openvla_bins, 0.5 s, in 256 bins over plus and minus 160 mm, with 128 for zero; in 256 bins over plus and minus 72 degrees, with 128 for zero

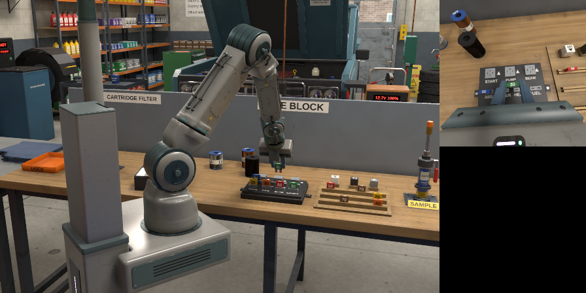R 213 64 1687, 19 62 76, 95 7 -29, 28. Base. Camera 615, 0 -96 -27

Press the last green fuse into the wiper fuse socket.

109 147 135 128 127 128 0 128 128 128
